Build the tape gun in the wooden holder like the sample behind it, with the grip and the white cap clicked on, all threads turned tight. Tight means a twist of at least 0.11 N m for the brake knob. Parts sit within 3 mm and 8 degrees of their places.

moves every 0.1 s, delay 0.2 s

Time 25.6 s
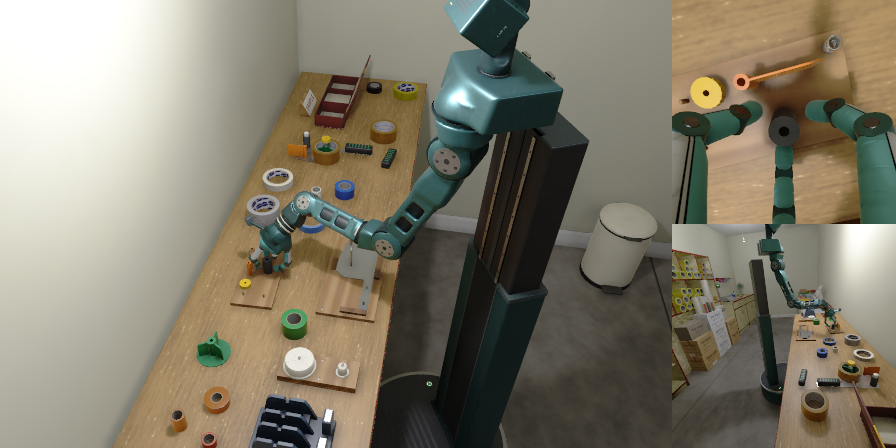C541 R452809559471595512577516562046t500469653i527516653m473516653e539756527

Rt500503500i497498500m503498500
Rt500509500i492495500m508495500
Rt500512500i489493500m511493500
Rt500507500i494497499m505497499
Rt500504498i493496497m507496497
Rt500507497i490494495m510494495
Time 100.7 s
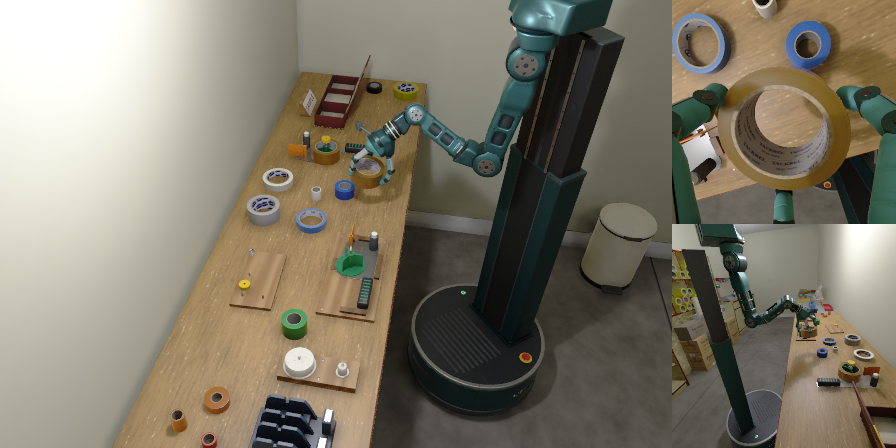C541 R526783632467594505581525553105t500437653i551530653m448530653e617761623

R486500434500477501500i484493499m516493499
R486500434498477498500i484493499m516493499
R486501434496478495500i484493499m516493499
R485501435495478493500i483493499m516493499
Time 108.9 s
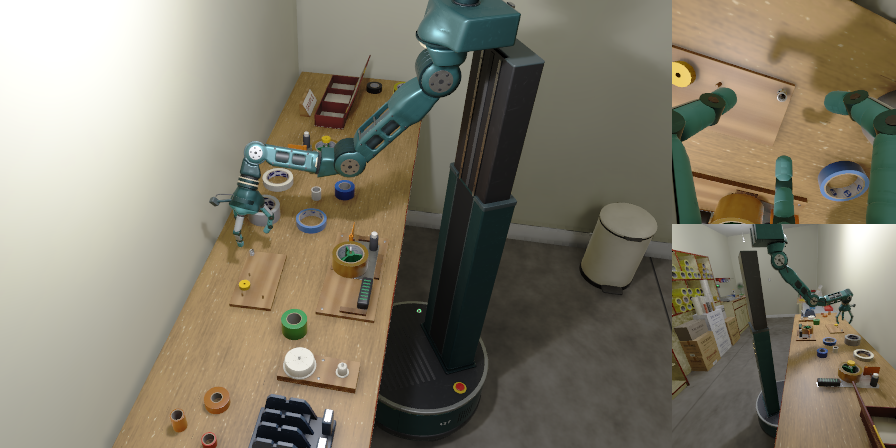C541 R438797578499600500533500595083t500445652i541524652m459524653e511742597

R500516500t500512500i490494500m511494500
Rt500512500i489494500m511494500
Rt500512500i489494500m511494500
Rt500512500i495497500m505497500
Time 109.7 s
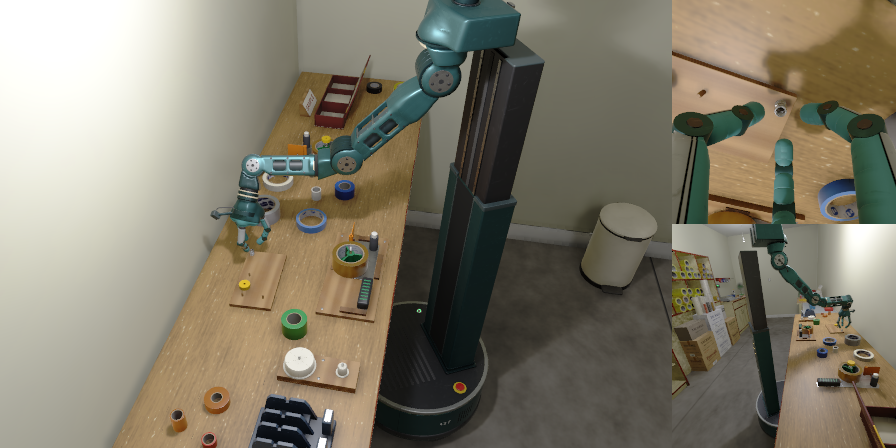C541 R438806578500600500531500595035t500472653i522513653m478512653e509740596

R501512498t500504499i498499499m502499499
R501520497t500507498i495497497m505497497
R500520497t500502501i502501501m498501501
R500515499t500502500i498499500m502499500
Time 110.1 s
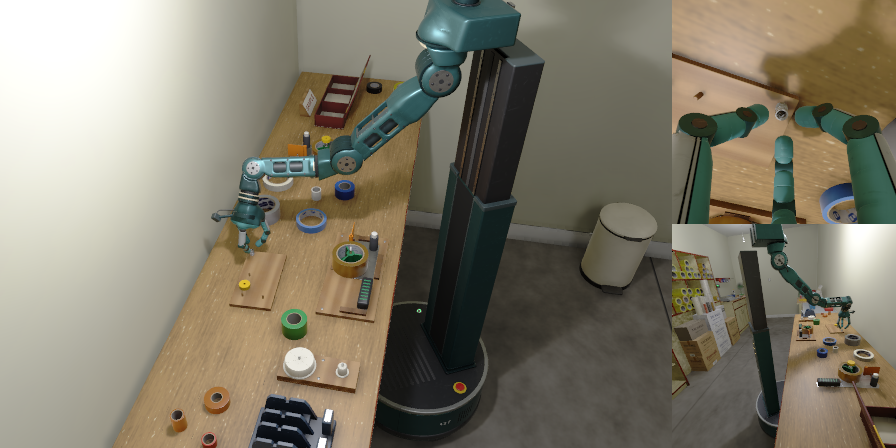C541 R438810577500600500531500595027t500475652i518510651m482510651e509740596

R500508500t500498502i505503503m495503503
hold
Rm496502501
hold
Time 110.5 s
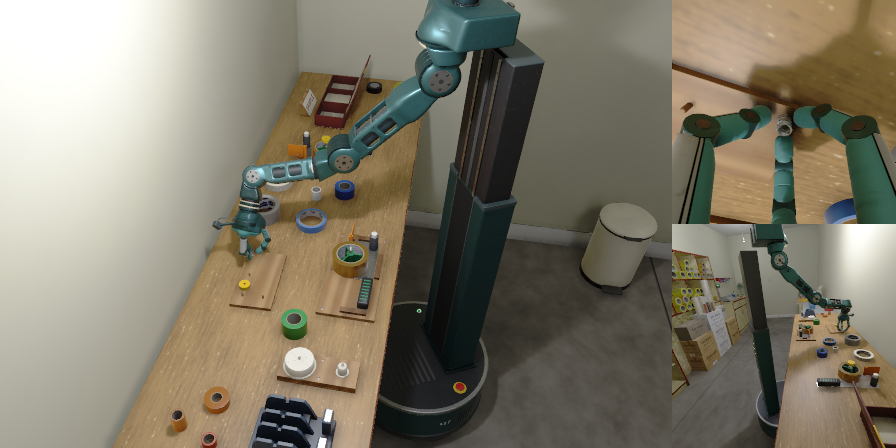C541 R438815577500600500531500595025t500477652i518510652m483510652e507738596

Rt500504500i497498500m504498500
Rt500506500i495497500
Rt500506500m505497500
Rt500506500i495497500m505497500
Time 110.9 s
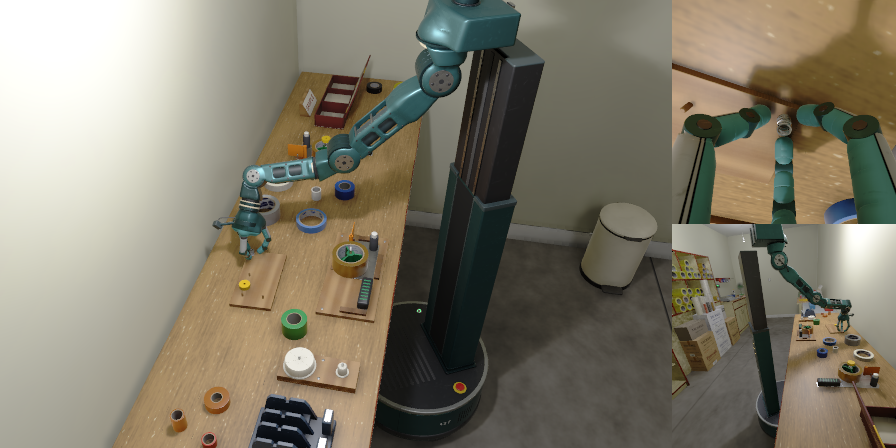C541 R438815577500600500531500595026t500478653i519511653m481511653e507738596

Rt500506500i495497500m505497500
Rt500506500i495497500m505497500
Rt500502499i498499499m502499499
Rt500504497i494497496m506497496
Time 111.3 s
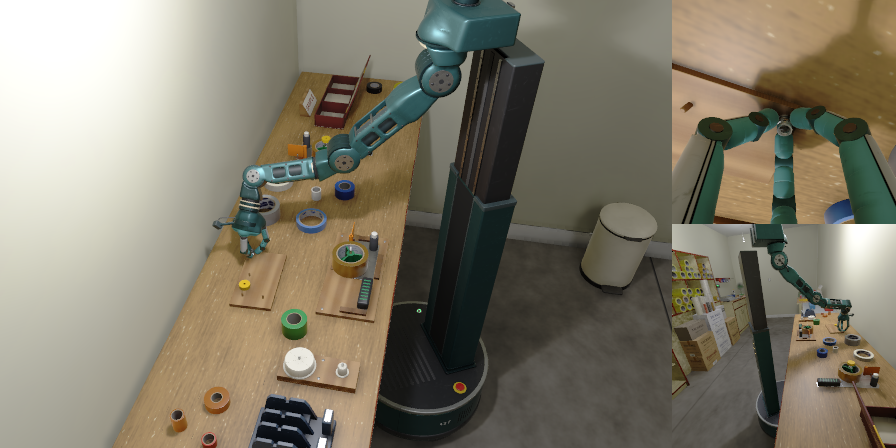C541 R438815577500600500531500595012t500486653i513507653m487507653e507738596

R500497500i494496496m506496496
R500485500t500505498i493496497
R502471499i494497498
R510461498500499501500
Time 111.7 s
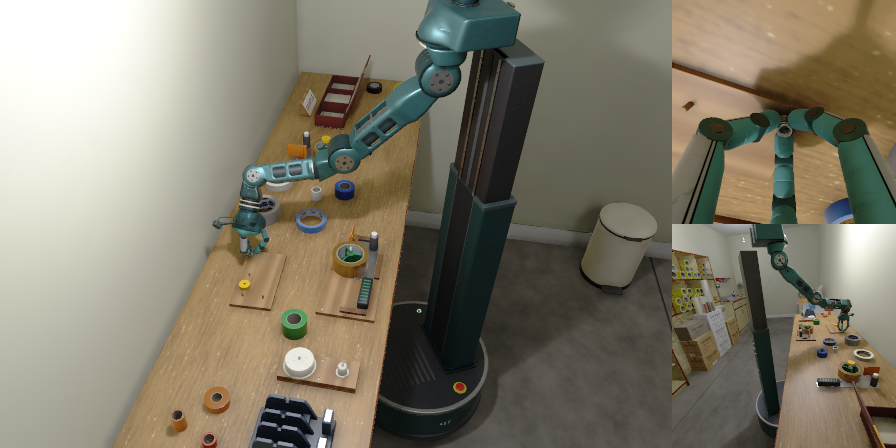C541 R438814577500600500531500595010t500487652i512507652m488507652e507739596

R520457497499499502500
R529462496499499505500i494496497
R537470495498498509500
R545478493497498513500
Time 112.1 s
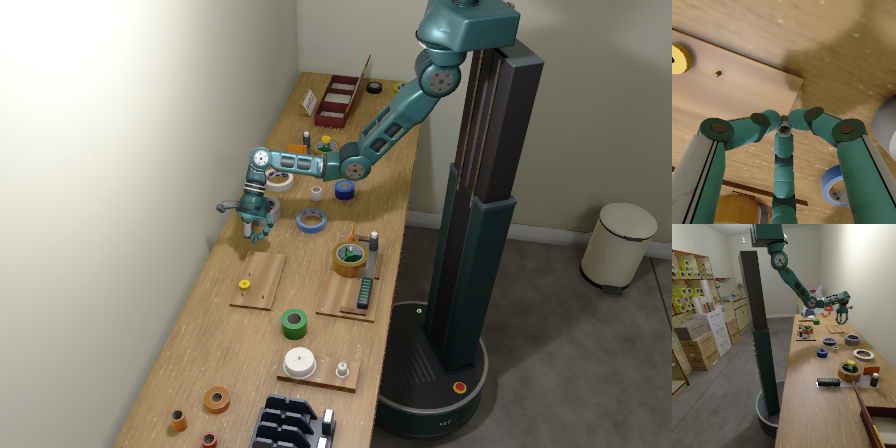C541 R444797576496600499530502595010t500487652i512507653m488507652e515745596

R550484492496497515500
R554490492496496514500
R555495492497496511500
R554498492499495503500
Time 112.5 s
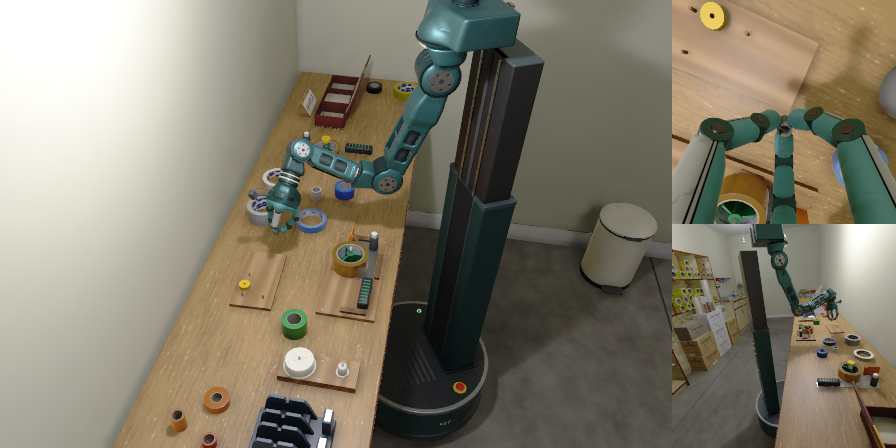C541 R463788573477597494525511596010t500487652i512507653m488507652e538757597

R553500492501494494500
R550501492503493488500
R548502492505493485500
R547504491507492484500
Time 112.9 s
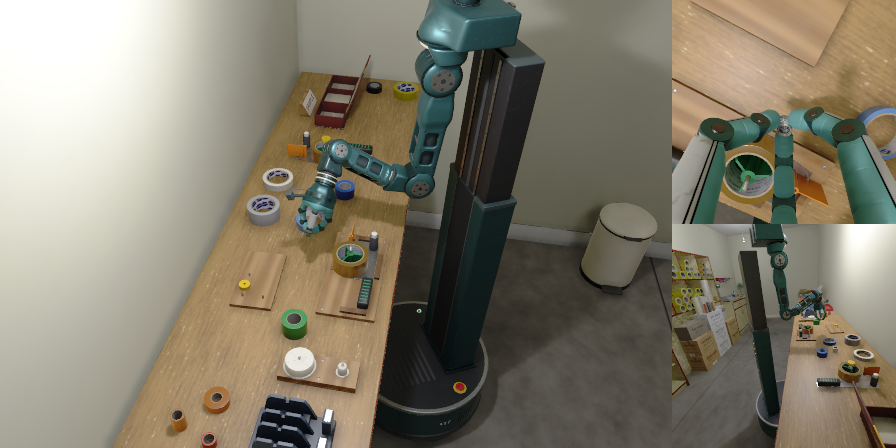C541 R489787569479597492516511598010t500487652i512507653m488507652e563762598

R548505491507490486500
R541507493504491490500
R529510496502493495500
R516509498501496498500
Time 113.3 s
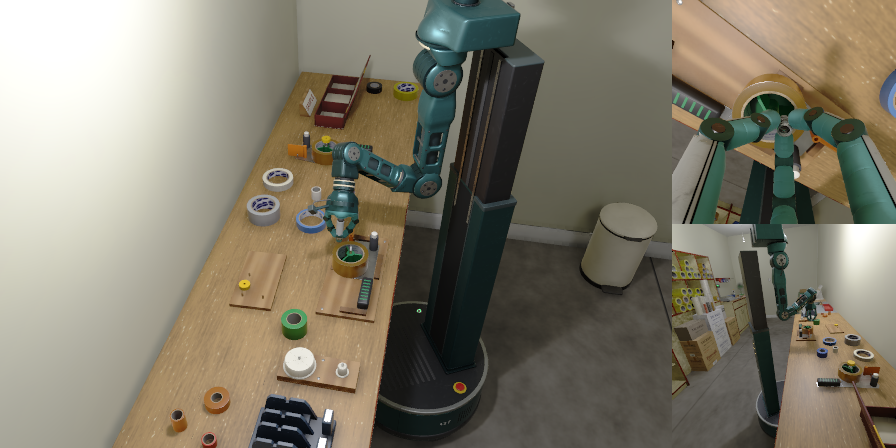C541 R508789566497600500505501600010t500487652i512507653m488507652e566762598

R505506499
R500503500
hold
hold
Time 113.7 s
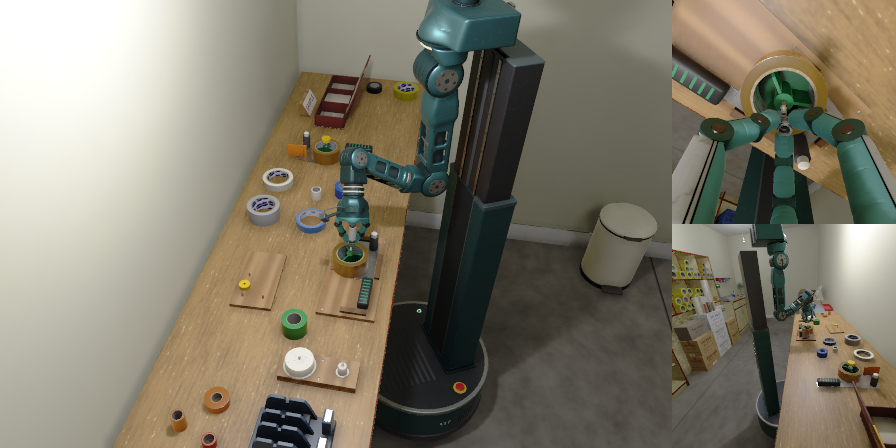C541 R514792565499600501501499600010t500487652i512507653m488507652e571762600

hold
R500502500
R500504500
R500507500
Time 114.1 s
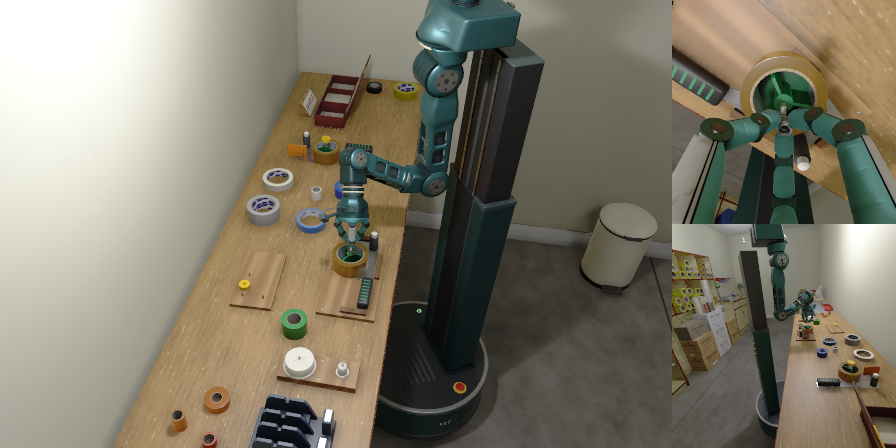C541 R513792565499600501501499600010t500487652i512507653m488507652e572762600

R500509500
R500510500
R500509500
R500509500
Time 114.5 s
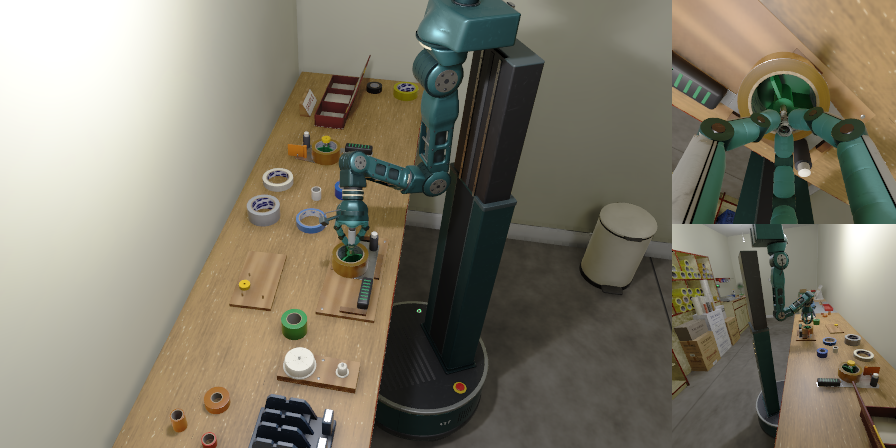C541 R513795565500600501501499600010t500487652i512507653m488507652e573762600

R500510500
R500510500
R500509500i493496496m505497498
hold
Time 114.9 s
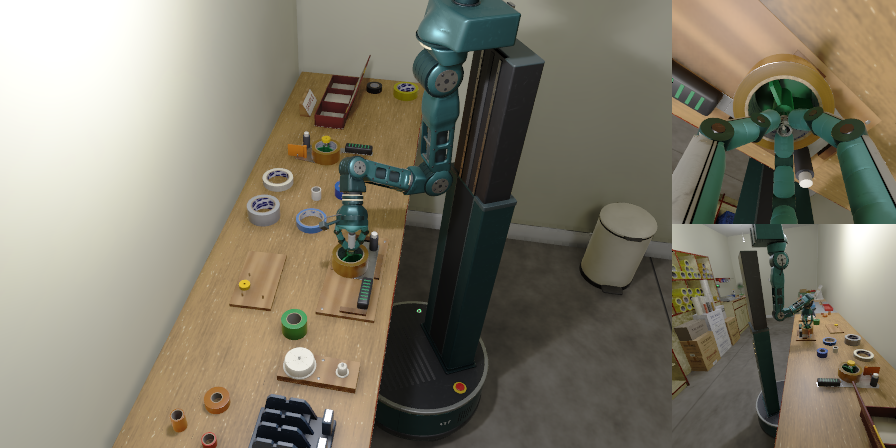C541 R513800565500600501501499600010t500487652i512507653m488507652e574761601

hold
hold
Rt500502499i497498498m503498499
Rt500501500i500500501m500500499
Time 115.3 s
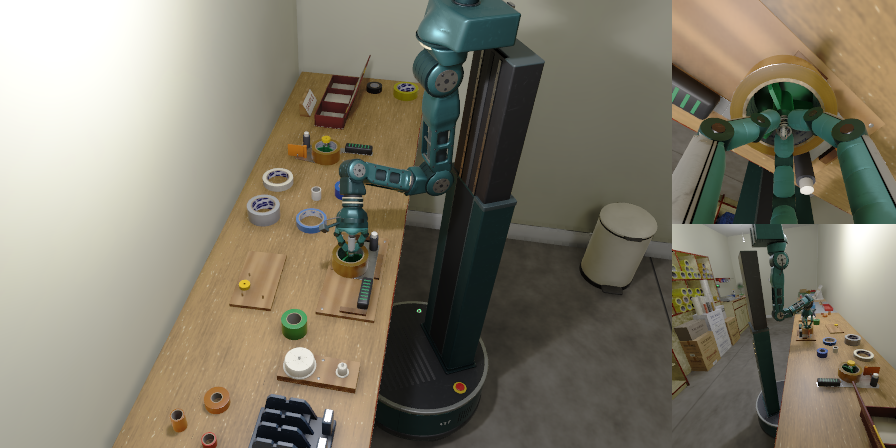C541 R513801565499600501501499600010t500487652i511507652m488507653e575761601

Rt500499500i501500500m499500500
R500498500t500498500i501501500m498501500
R499487499t500497500i502501499m498501500
R497476499t500497500i502501500m497502500
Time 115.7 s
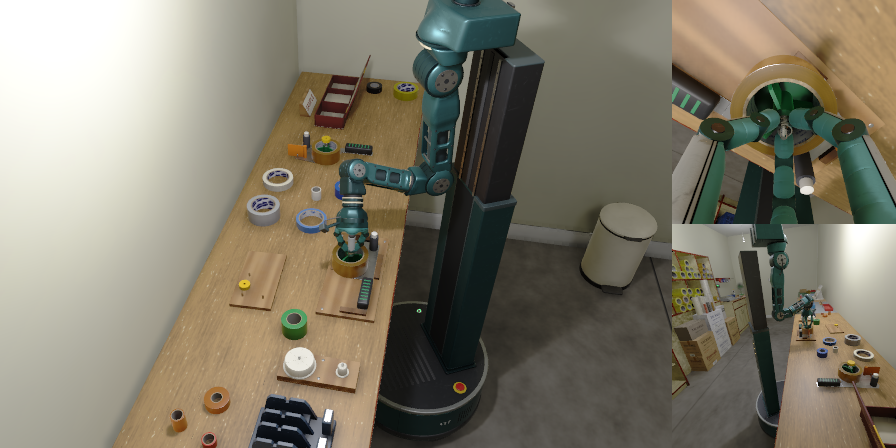C541 R513801565499600501501499600013t500486653i513507653m487508653e575761601

R488475496499502501500t500492500i507504500m493504500
R476481492498505503500t500487500i511506500m489506500
R464489488495506507500t500486500i513507500m488507500
R455495485492507511500
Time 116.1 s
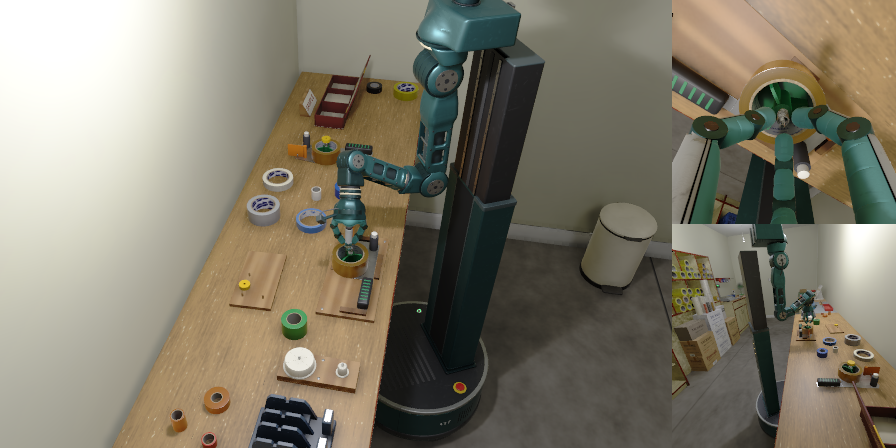C541 R510792564498600500503500600023t500480653i517510653m482510653e570762600

R452498484491507514500
R452500484491507515500
R451501484493507511500
R448501483496506506500
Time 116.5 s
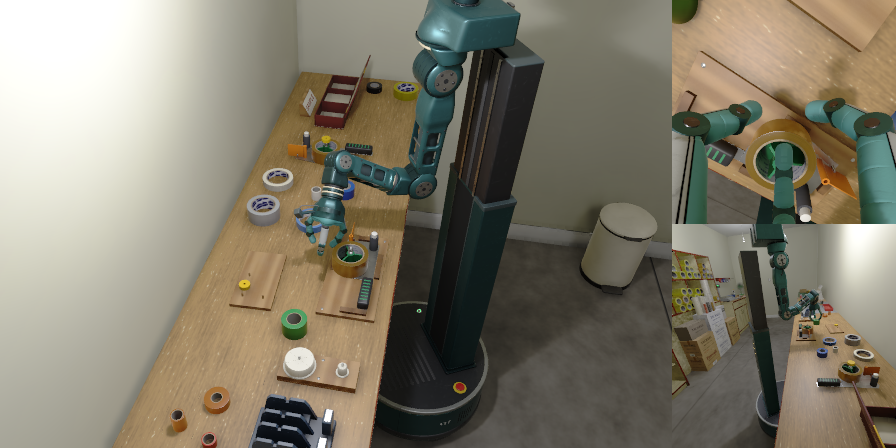C541 R490790557481598490512513598047t500468653i527516653m472516653e562762597

R446502481501506497500
R446505481505506489500
R449508482506505486500
R454511484507504485500
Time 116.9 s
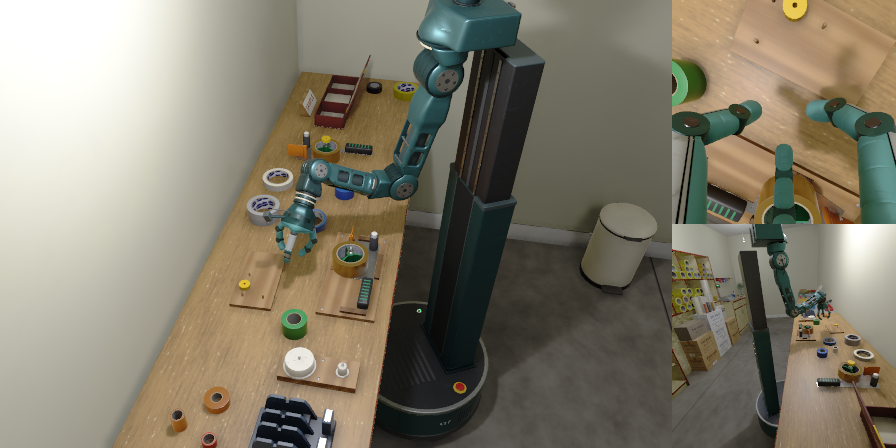C541 R468791550478597489521515597048t500468653i528516653m472516653e547760593

R461517486505504488500
R466523488503504492500
R477527493502502496500
R488527496
